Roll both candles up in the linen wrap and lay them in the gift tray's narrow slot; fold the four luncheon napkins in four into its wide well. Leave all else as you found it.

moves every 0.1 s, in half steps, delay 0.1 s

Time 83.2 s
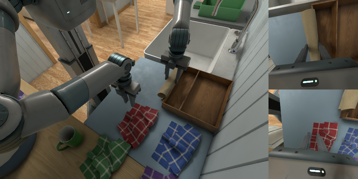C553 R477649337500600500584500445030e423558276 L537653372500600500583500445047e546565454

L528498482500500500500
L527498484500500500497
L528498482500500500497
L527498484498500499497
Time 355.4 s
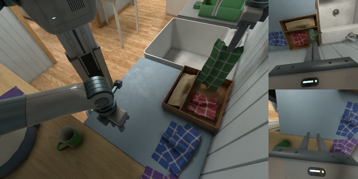C553 R467641303501600500583500445032e387553278 L592603369499600499556501583003e570539452

L497498500501500498500
hold
hold
L496498502
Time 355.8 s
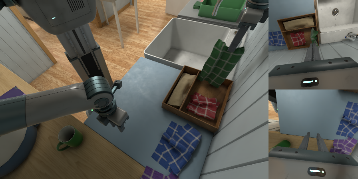C553 R467641303501600501583500445032e387553278 L592603369500600500556500583003e570539452

hold
hold
hold
hold
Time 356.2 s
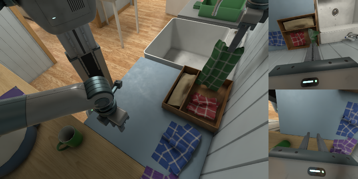C553 R467641303501600500583500445032e387553278 L592603369500600500556500583003e570539452

hold
hold
L496512489
L493526478
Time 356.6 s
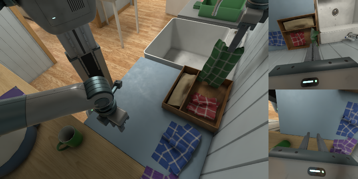C553 R467641303501600501583500445032e387553278 L592603369500600500555500583003e570539452

L485532466
L477528459e500510457
L470520453
L463514447
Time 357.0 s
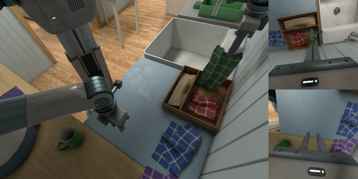C553 R467641303501600501583500445032e387553278 L590609364500600500556500583003e570541446

L462512443
L460512442
L460514442
L460516445
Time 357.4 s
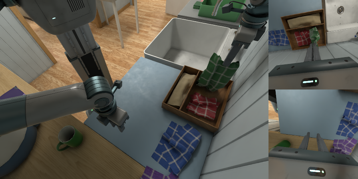C553 R467641303501600500583500445032e387553278 L585611355500600500556500583003e569543439

L460518445
L460518445
L460520445
L459520446
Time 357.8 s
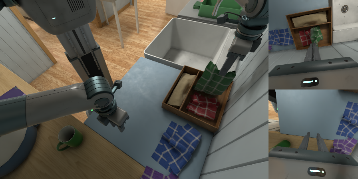C553 R467641303501600500583500445032e387553278 L578615345500600500556500583003e568546428

L459522446e486512440
L462520449498500499500
L473512464
L484506481
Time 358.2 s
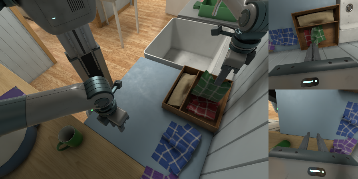C553 R467641303501600500583500445032e387553278 L572619335500600500556500583003e566548420

L493500496
hold
hold
hold
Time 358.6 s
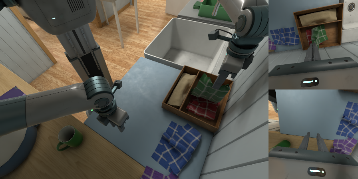C553 R467641303501600500583500445032e387553278 L571620334500600500555500583003e566548420

hold
hold
L496496499
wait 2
L480502477
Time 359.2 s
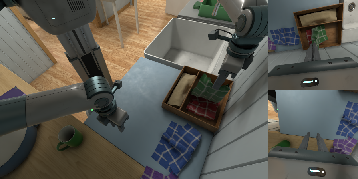C553 R467641303501600501583500445032e387553278 L571620334500600500556500583003e565548420

L464508456
L455516442
L458522445
L464528456
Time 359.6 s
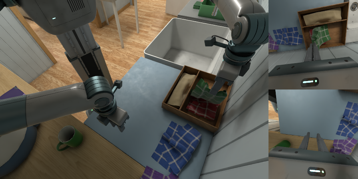C553 R467641303501600501583500445032e387553278 L565622326500600500556500583003e563550411

L471534467
L477542475
L482550482
L485558487e482524472
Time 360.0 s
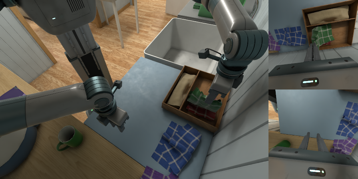C553 R467641303501600500583500445032e387553278 L561629321500600500555500583003e559554406

L489560491e483528477
L491544495e487518481
Le491516489
L497504500
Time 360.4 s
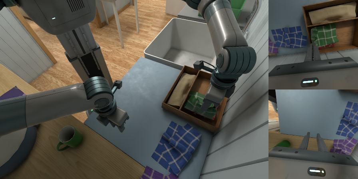C553 R467641303501600501583500445032e387553278 L559638319500600500556500583003e558557404

hold
hold
hold
L507498517
L517498533
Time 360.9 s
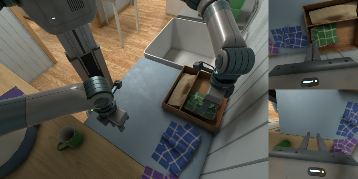C553 R467641303501600501583500445032e387553278 L560638319500600500556500583003e558558405

L525500545
L527502552
L527506555500496500500
L528510556502494501500
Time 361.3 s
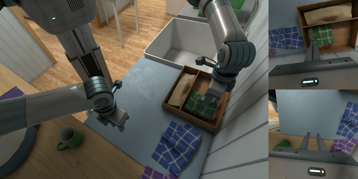C553 R467641303501600501583500445032e387553278 L564638327500600499555500583003e561558412

L528516556502492501500
L528522556500492500500
L524528555500490500500
L524532555500488500500e507508538
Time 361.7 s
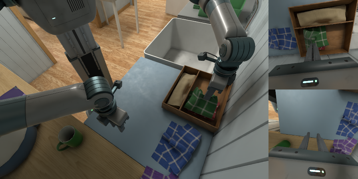C553 R467641303501600501583500445032e387553278 L569642337500600500551500586003e563559421

L522534548500488500500
L520540547500488500500
L519544543500490500500
L516546540501492498500
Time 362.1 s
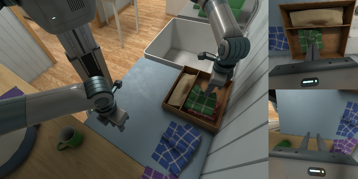C553 R467641303501600501583500445032e387553278 L574649345500600500545500589003e564561427

L512546532501494498500
L509544526501494498500
L505538515
L499534507
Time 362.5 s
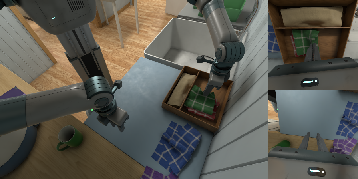C553 R467641303501600501583500445032e387553278 L576657349500600500542500591003e563564430

L494528498
L492524493
L494514495
hold
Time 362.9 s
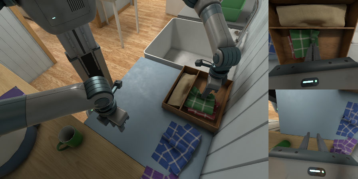C553 R467641303501600501583500445032e387553278 L575662349500600500541500591003e562567428

hold
hold
L496504499
L496508499
L496512499
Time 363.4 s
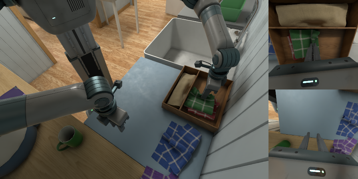C553 R467641303501600500583500445032e387553278 L575663348500600500542500591003e562567428

L497508500500500500505
L497506503
L499502504498500499509
L500498506
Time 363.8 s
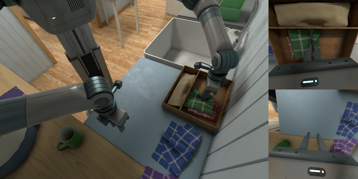C553 R467641303501600501583500445032e387553278 L575664348500600500542500591012e562568428

L501498508500500500506
L502496510
L501498511500500500506
L504498511
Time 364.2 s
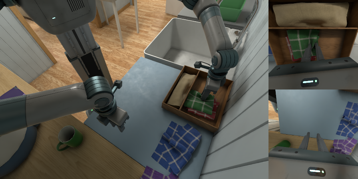C553 R467641303501600501583500445032e387553278 L576664350500600500542500591024e562568429

L502498510500500500506
L501496508
L499496507
hold
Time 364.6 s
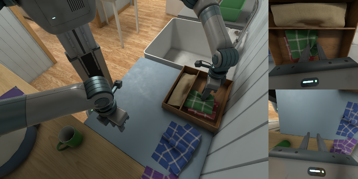C553 R467641303501600501583500445032e387553278 L577664351500600500542500591030e562568430

L497494503
L494484500
L493472499e505484497
L487452497
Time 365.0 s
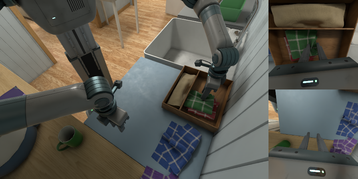C553 R467641303501600501583500445032e387553278 L576663351500600500542500591030e563567431

L483434496
L475412492
L471404491
L477426493
